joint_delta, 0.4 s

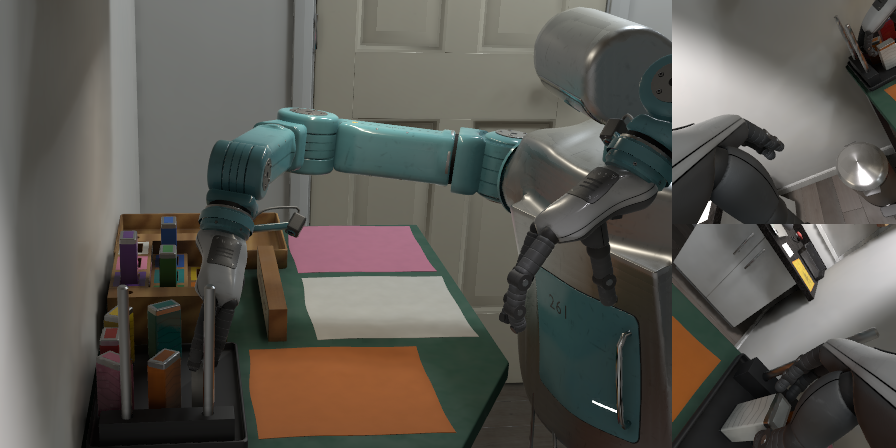R joints 113 37 -88 90 89 -56 -13, 650 -113 889, 21 -9 -97, 45 89 1, 45, tips 15 17 125, 21 77 126, 4 77 125. L joints 147 62 -80 134 100 -98 73, 418 221 1043, 0 0 -100, -100 0 0, 96, tips 15 12 123, 21 -106 124, 4 -106 125. Torso joints 134. Base. Camera 1034 893 1416, -45 -83 -32, -88 47 4

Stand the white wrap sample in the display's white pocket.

R494501499502494506502498t500502500i500500500m500499500
